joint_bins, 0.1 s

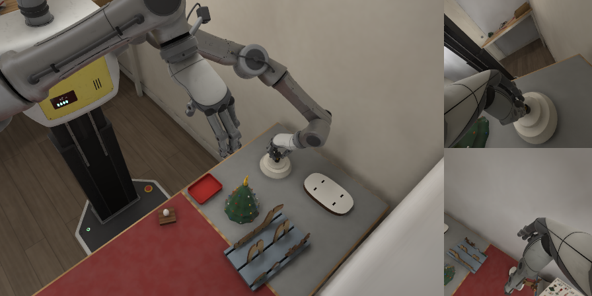R joints 114 29 -64 73 -103 95 -113, 611 106 650, 0 0 -100, 100 0 0, 104, tips 9 -10 133, 25 112 135, 7 113 135, -11 113 131. L joints 53 55 -95 31 -61 93 -1, 516 546 84, 0 0 -100, 94 34 0, 12, tips 16 -38 133, 26 -65 135, 6 -67 135, -11 -61 132. Torso joints 889. Base. Camera 928 -168 1111, -45 43 -78, 67 74 2

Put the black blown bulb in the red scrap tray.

128 128 128 128 128 128 128 255 128 128 128 128 128 128 128 128 128 128 128 128 120 132 139 128 143 123 155 0 128 128 128 128 128 128 128 128 128 128 128 128 128 128 128 128
